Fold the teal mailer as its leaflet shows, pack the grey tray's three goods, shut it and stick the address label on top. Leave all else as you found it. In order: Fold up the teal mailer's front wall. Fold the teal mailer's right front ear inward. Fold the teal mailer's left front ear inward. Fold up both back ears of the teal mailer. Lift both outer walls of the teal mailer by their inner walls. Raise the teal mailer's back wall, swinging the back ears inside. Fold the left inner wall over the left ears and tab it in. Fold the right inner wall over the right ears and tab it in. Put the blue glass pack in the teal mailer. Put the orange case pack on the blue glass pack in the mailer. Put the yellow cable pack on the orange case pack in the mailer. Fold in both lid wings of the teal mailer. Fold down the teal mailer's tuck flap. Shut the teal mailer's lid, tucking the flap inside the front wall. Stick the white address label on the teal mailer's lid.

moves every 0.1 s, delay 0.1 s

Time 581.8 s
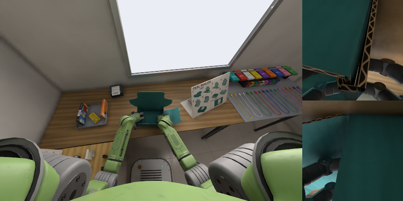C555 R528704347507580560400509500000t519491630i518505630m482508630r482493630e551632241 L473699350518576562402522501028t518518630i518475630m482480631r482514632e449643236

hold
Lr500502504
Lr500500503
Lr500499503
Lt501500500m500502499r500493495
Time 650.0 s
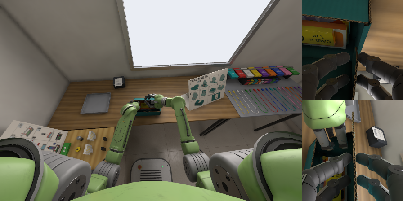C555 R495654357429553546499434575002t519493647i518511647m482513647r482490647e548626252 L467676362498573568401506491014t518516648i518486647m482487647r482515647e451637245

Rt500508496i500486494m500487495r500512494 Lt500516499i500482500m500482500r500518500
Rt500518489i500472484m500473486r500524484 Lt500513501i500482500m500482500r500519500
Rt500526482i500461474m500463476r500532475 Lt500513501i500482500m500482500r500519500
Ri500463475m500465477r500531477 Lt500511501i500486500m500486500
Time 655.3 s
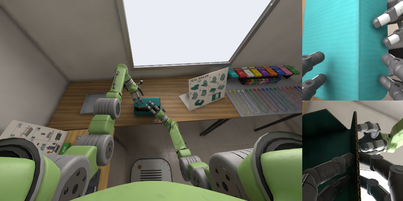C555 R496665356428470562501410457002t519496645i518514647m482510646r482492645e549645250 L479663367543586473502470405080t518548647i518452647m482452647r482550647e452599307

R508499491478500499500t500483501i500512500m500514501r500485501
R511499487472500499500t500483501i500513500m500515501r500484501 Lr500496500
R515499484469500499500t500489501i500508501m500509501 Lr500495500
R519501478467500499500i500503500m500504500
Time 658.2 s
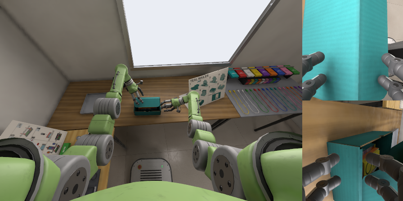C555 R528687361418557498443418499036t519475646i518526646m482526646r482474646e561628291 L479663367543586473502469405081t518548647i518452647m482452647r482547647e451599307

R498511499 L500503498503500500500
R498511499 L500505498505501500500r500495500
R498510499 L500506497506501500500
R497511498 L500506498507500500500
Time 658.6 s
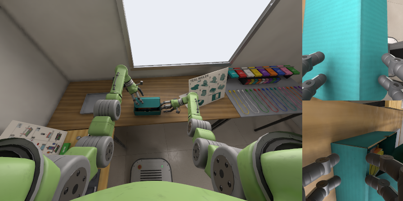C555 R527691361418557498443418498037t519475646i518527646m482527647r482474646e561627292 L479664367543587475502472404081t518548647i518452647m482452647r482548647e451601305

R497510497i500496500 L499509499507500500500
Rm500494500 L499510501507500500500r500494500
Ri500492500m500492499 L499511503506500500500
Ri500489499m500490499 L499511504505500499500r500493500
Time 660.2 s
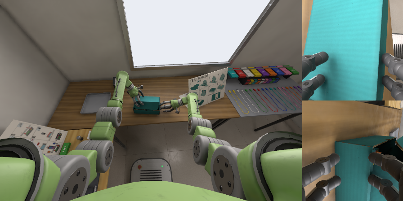C555 R527692363417555499445417497040t519475646i518531648m482531647r482474646e562627295 L479673372543590489501487401073t519548647i518459647m482451646r482552646e451610303

Ri500477494m500477494 L500506501502499500500
R499509497m500477494 L500506501503499500500
Ri500477493 L500506502504499501500
Ri500477493m500476493 L500506502504499501500t500493499i500502499m500510500r500491500
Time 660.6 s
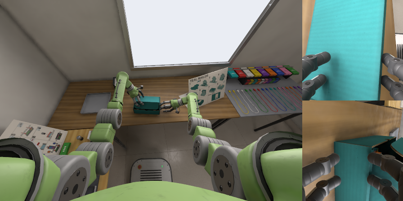C555 R527692363417556499444417498039t519475646i518529647m482529647r482474646e562627296 L479674372543590493502491400071t519547647i518461647m482453646r482550647e451612301

Ri500476492 L500506502503499500500t500492499i500504499m500510500r500490500
Rm500475493 Lt500491500i500505500m500510500r500489500
Ri500475492
Rm500475492 Li500502500r500493500
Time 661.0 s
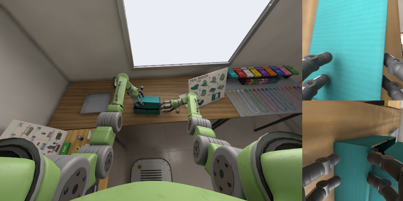C555 R527692363417556499444417498038t519475646i518528647m482529647r482474646e562627296 L480675373543590498503496400066t519546646i518464646m482456646r482546647e452614298

Rm500475492 Lt500492500m500510500r500495500
Ri500475492m500474492
L500506501501500500500t500496500m500505500r500498500
Ri500474492 L500509500505500500500t499500500m500499500r500499500
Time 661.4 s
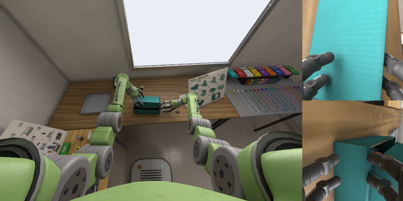C555 R527692363417556499444417498038t519475646i518528647m482528647r482474646e562627296 L480675373543590498503496400063t519545647i518466646m482456646r482544647e452614298

Rm500473491 L500512498507499500500t500499500m500499500r500499500
L500512497508499500500t500499500m500499500r500499500
Ri500474491 L500511497509500500500
Ri500474491m500473491 L500511498509500499500t500496500i500504500m500506501r500496500
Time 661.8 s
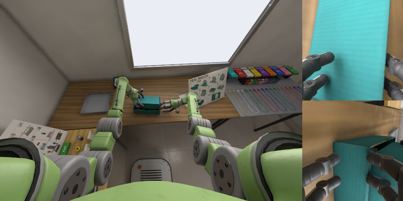C555 R527692363417555499445417498037t519475646i518527647m482528647r482474646e562627296 L480677372543590506503506400066t519548647i518466646m482455646r482547647e451619292

L500509494509503500500t500491500i500510499m500511500r500489500
Ri500474491 L500506488509508501500t500490500i500511498m500513500r500487499
Ri500473491 L500504484505509502500t500494500i500505499m500512500r500491500
Rm500472490 L499504483497505501500t500498500m500511500
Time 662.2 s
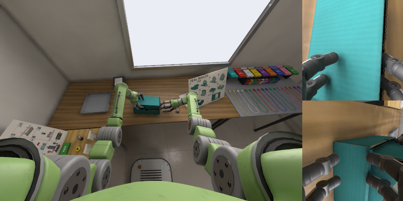C555 R527692363417555499445417497037t519475646i518527647m482528647r482474646e562627296 L479679370544588516500518402056t519544647i518472646m482455646r482545647e451625282

L499507483491502501500t500501500i500483502m500505500r500499500
L499510484487501501500t500503500i500481502m500503500r500504500
R500507497498502497500 L500512487487500501500i500485501m500504500
R500499496498505497500m500472490 L501512493489500501500m500505500
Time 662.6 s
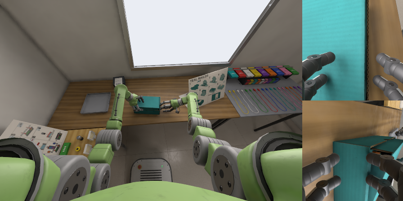C555 R527692363417555499445417497037t519475646i518527647m482527647r482474646e562627296 L479681362543590508493513401062t519541647i518463647m482454647r482541647e451625281

R501489495498506497500i500479493 L501510496492500500500m500506500
R505479495499506498500i500501500m500481493 L500506497m500506500
R510467497500504499500i500518506m500511505 L500501495499500500500
R515463496500502500500i500520506m500521508 L500494494501500500500m500505501
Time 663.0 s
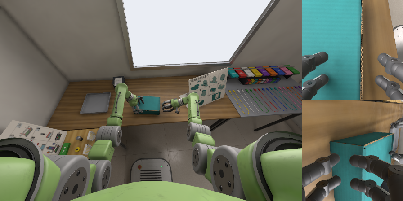C555 R527687361418558504443418503015t519475646i518505640m482502638r482474646e560630285 L478683359543590500493503400070t519543647i518457647m482456646r482543647e451623282

R515468497m500520506 L500481496
R508483498i500507502m500512503 L500466500501500500500m500501500
Ri500503501 L499468500m500498500
L500483499m500497500
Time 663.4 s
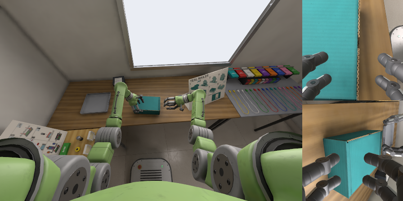C555 R533675360419558506442418504034t519475646i518525646m482524646r482474646e561629283 L479676359542591501494504400070t519543647i518457647m482460647r482543647e451622281

Rm500501500 L500496499
hold
Lm500499500
hold
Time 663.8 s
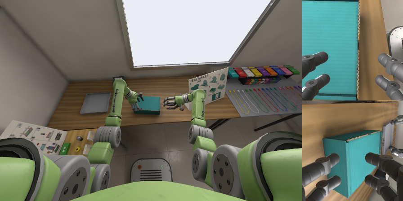C555 R532676360418558505443418504035t519474646i518526647m482526647r482474646e561629283 L479672359542591501493504400070t519543647i518457647m482457647r482543647e451620281

hold
R500500498 L499500500
hold
R500500498
hold
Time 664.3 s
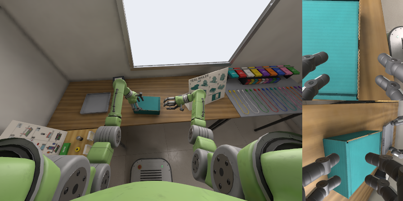C555 R533676360418558505443418504035t519474646i518526647m482526647r482474646e561629283 L478672359542591501493504400070t519543647i518457647m482457647r482543647e451620281

hold
R491490498502506506500t500502500i500497500m500497500r500502500 Lt500497500i500503500m500503500r500497500
R481482498503511512500t500505500i500495500m500495500r500505500 Lt500492500i500508500m500508500r500492500
R476478496504513515500i500495500m500495500 Lt500488500i500512500m500512500r500488500
R478478496504513514500t500503500m500496500r500504500 Lt500488500i500512500m500512500r500488500
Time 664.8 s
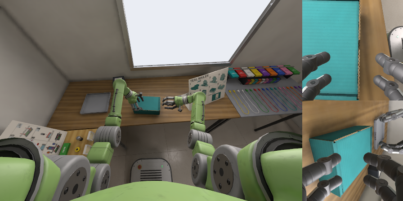C555 R528671360414549515452413507029t519478646i518523647m482523647r482477646e560631278 L478672359542591501493504400060t519538647i518462647m482462647r482539647e451620281

R486486497503509509500t500505499i500492498m500492498r500508498 Lt500488500i500512500m500512500r500488500
R494494499t500501500i500499500m500499500r500502500 Lt500488500i500513500m500512500r500487500
Lt500498499i500503499m500502499r500497499
Rr500498501 Lt500492498i500512497m500512497r500488497
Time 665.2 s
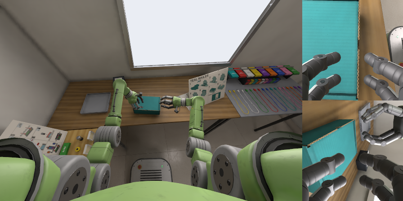C555 R523666360412539525462408508021t519481646i518518646m482518646r482482646e557635270 L478672359542591501493504400030t519522647i518477647m482476647r482524647e451620282

Lt500497500i500503500m500503500r500497500
Li500504501m500503501r500496501
Lt500497500i500506499m500505499r500494499 B501499501
Lt500487495i500520492m500520492r500480492 B506497507
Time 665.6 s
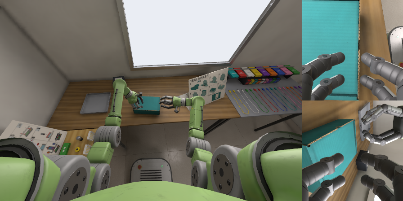C555 R523666360411539525462408508023t519480646i518520647m482520647r482481646e557635270 L478672359542591501493504400022t519519646i518482647m482481646r482519647e451620281

Lt500500501i500499500m500500501r500501500 B514494518
Lt500504502m500494503 B524490529
Lr500510504 B532486539
B540483547
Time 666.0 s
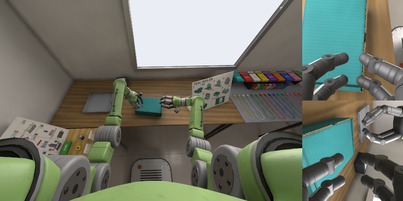C555 R523666361411539525462408508023t519480646i518520647m482520647r482481646e557635270 L479672360542591501493505400016t519517646i518485646m482484646r482516646e451620283

B546481554
B552479560
B555478565
B557478568
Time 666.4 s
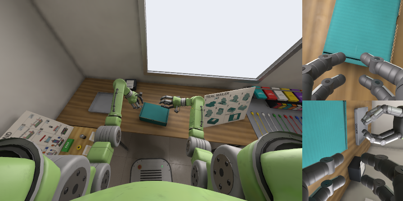C555 R523666360411539525462408508023t519480646i518520647m482520647r482481646e557635271 L478672359542591501493504400020t519518647i518482646m482482647r482518647e450620282

B557478568
B557478567
B554479564
L499499498 B550480560
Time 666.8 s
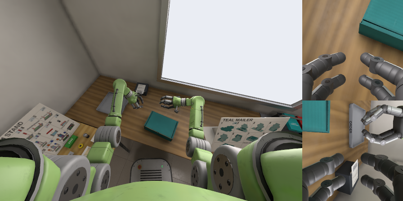C555 R523666360411539525462408508023t519480646i518520647m482520647r482481646e556635266 L478672359542591501493504400020t519518647i518482646m482482647r482518647e451620279

B545482554
R499498497500500500500 B539484546
B531487537
B522490527
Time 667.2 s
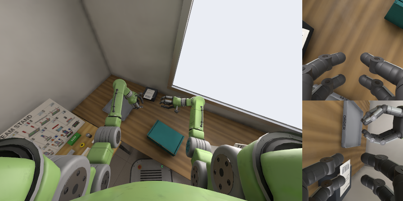C555 R523666359411539525462408508023t519480646i518520647m482520647r482481646e556635266 L478673358542591501493504400020t519518647i518482646m482482647r482518647e450620279

B513494516
hold
hold
hold
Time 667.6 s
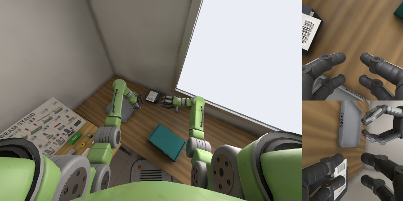C555 R523666359411539525462408508023t519480646i518520647m482520647r482481646e557635268 L478672358542591501493504400020t519518647i518482646m482482647r482518647e451620279

hold
hold
hold
hold
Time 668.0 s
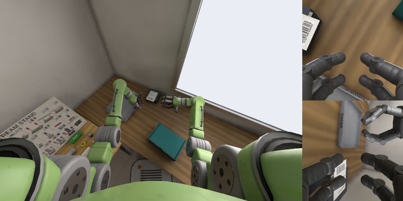C555 R523666360411539525462408508023t519480646i518520647m482520647r482481646e557635270 L479672359542591501493504400020t519518647i518482646m482482647r482518647e451620281

hold
hold
R499499498
hold
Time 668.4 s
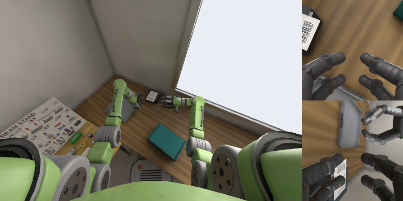C555 R523666360411539525462408508023t519480646i518520647m482520647r482481646e557635270 L478672359542591501493504400020t519518647i518482646m482482647r482518647e451620281

R490511508502505507500
R476527519504513516500
R471538522504515517500
R474539518503512512500
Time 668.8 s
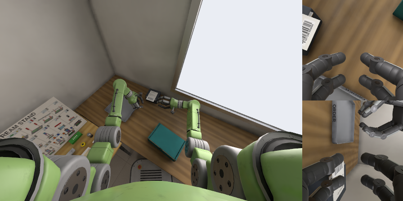C555 R518670364410529532472404508023t519480646i518520647m482520647r482481646e556637270 L478672359542591501493504400020t519518647i518482646m482482647r482518647e451620281

R478536514502507506500
R480535511
R487524507
R494511503
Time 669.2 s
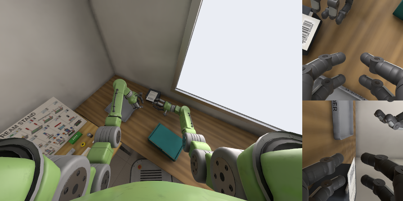C555 R508687371411517543485401508023t519480646i518520647m482520647r482481646e554637277 L479672359542591501493504400020t519518647i518482646m482482647r482518647e451620281

hold
hold
hold
hold
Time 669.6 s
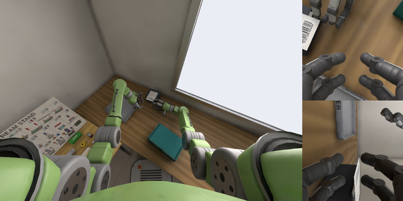C555 R508689372411518543484402508023t519480646i518520647m482520647r482481646e554637279 L478672359542591501493504400020t519518647i518482646m482482647r482518647e451620281

hold
R500499501
hold
hold
hold
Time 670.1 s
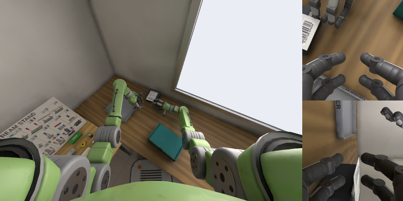C555 R508689372412518543484402508023t519480646i518520647m482520647r482481646e554637280 L478672359542591501493504400020t519518647i518482646m482482647r482518647e451620281

R489499505t500503500i500496500m500496500r500503500
R478499511t500504500i500495500m500495500r500505500
R475499516t500504500i500495500m500495500
R480499516t500504500i500495500m500495500r500505500
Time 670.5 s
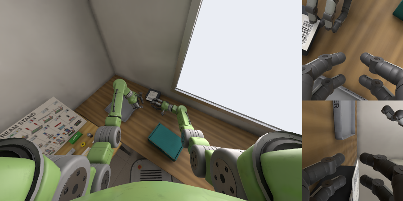C555 R503688375411517543484402508018t519483646i518517647m482517647r482483646e553636283 L478672359542591501493504400020t519518647i518482646m482482647r482518647e451620281

R488499511t500504500i500495500m500495500r500505500
Rt500504500i500495500m500495500r500505500
Rt500504500i500495500m500495500r500505500
Rt500504500i500495500m500495500r500505500
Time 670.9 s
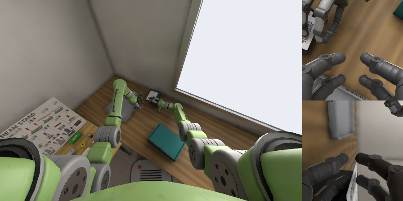C555 R498689379411518543484402508009t519487646i518512647m482512647r482488647e551632289 L479673359542591501493504400020t519518647i518482646m482482647r482518647e451620280

Rt500504500i500495500m500495500r500505500
Rt500504500i500496500m500495500r500504500
Ri500499499m500498499r500501499
Rt500503498i500494497m500493496r500506497
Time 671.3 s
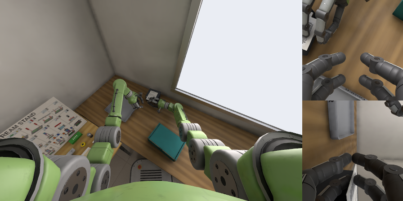C555 R498689379412518543484402508000t519492646i518507647m482508647r482493647e551632289 L478672359542591501493504400020t519518647i518482646m482482647r482518647e451620281

Rt500507496i500487494m500486493r500513494
Ri500487494r500513494
Rt500501499i500496498m500495498r500505498
Rm500495498
Ri500497498
hold
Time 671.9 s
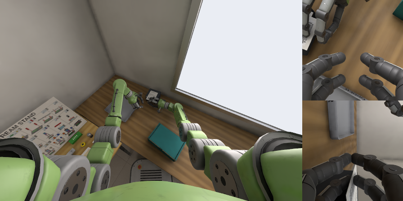C555 R498689379412518543484402508000t519492646i518505646m482507647r482493646e551632289 L479672359542591501493504400020t519518647i518482646m482482647r482518647e451620281

R502493498
R505481495i500497499
R513469488500500501500
R523460476499499501500
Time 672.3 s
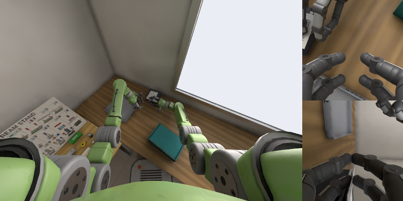C555 R499684378412518543484402508000t519492646i518506646m482506646r482493647e551634285 L479673359542591501493504400020t519518647i518482646m482482647r482518647e451620280

R525460463496496503500
R520467452493493506500
R515475445490490508500
R512477443489489509500
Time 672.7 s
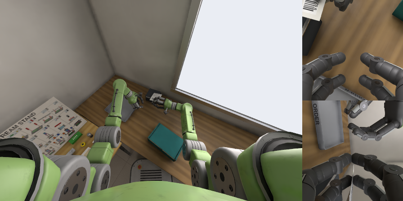C555 R508670363408516537488402515000t519492646i518506646m482506646r482493647e553638269 L478672359542591501493504400020t519518647i518482646m482482647r482518647e451620281

R509483454492491507500
R505491475496495504500i500496498
hold
hold
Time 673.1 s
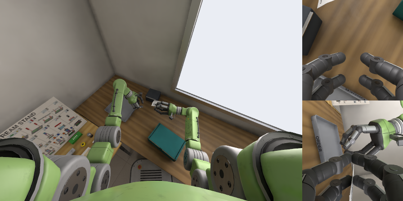C555 R511664348405513527494403523000t519492646i518505646m482506646r482493647e553639258 L478672359542591501493504400020t519518647i518482646m482482647r482518647e451620281

hold
hold
hold
R499499498
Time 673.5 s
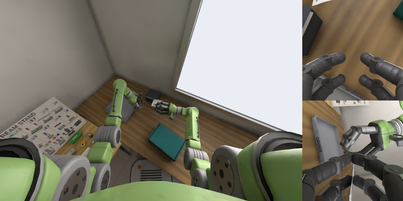C555 R511664348404512526494403523000t519492646i518505646m482506646r482493647e553639258 L478672359542591501493504400020t519518647i518482646m482482647r482518647e451620281

hold
hold
hold
B498501496
B490506486
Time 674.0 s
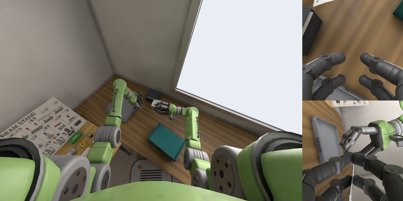C555 R511664348404512526494403523000t519492646i518505646m482506646r482493647e553639258 L478672359542591501493504400020t519518647i518482646m482482647r482518647e451620281

R500499498 B479512471
B469520455
B460525442
B454530432
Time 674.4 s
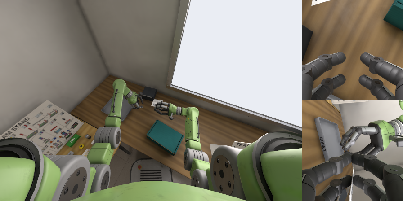C556 R510664346404512526494403524000t519492646i518505646m482506646r482493647e552639259 L478673357542591501493504400020t519518647i518482646m482482647r482518647e450620279

B450532427
B449534424
Rm500496498 B451533426
B455531431
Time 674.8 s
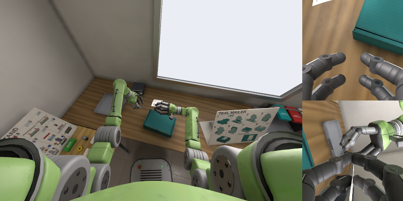C555 R511664348404512526494403523000t519492646i518505646m482506646r482493647e553639263 L478672359542591501493504400020t519518647i518482646m482482647r482518647e450620283

B460526441
B468520453
B478514468
Ri500497499 B489507483
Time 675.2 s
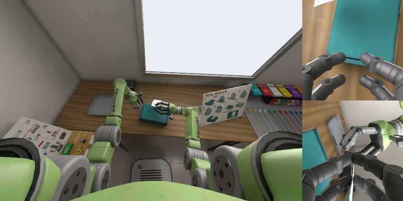C555 R511664349404512526494403523000t519492646i518505646m482506646r482493647e554639262 L479672360542591501493504400020t519518647i518482646m482482647r482518647e452620284

hold
hold
hold
hold
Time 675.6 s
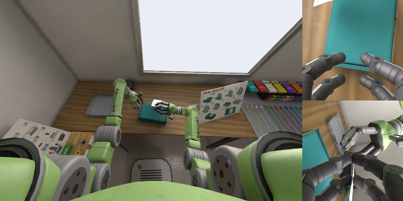C555 R511664348404512526494403523000t519492646i518506646m482506646r482493647e553639258 L478673359542591501493504400020t519518647i518482646m482482647r482518647e451620281

hold
hold
hold
hold
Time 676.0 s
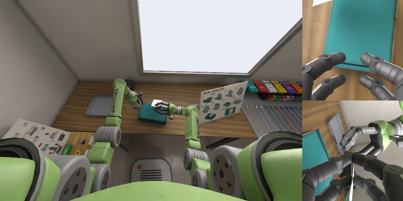C555 R511664348404512526494403523000t519492646i518506646m482506646r482493647e553639258 L479672359542591501493504400020t519518647i518482646m482482647r482518647e451620281

hold
hold
Ri500496498
hold
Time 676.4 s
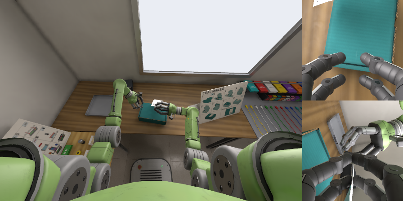C555 R511664348404512526494403523000t519492646i518506646m482506646r482493647e553639258 L478673359542591501493504400020t519518647i518482646m482482647r482518647e451620281

R500499497 L500499498501501500500
R500501494499499501500i500496499r500504498 L502497503503510502500
R499503490498499501500 L505496508505520505500
R499505488498498501500 L507495512506526506500
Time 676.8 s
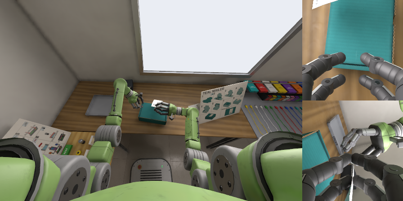C555 R511664347404512525495403524000t519492646i518505646m482506646r482493647e553639258 L479672360541591500484507401020t519518647i518482646m482482647r482518647e451620282

R499505487498498501500 L507495511507527507500
R500504488498498502500 L507494511507527507500
R499504488498498502500 L507495510507527507500
R499505490497498501500 L506495510507527506500
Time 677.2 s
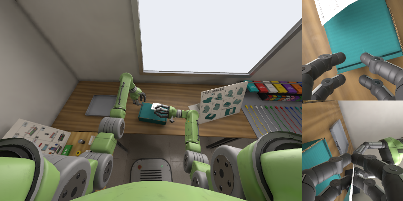C555 R510666342403510523496404527000t519492646i518505646m482506646r482493646e552640255 L482670365531595494448512416020t519518647i518482646m482482647r482518647e455616290

R499506492497498501500 L507495510507527506500
R500506495498499501500 L507495511507527506500
R500506497498500501500 L507495511508527507500
R500505498 L507495510508527507500
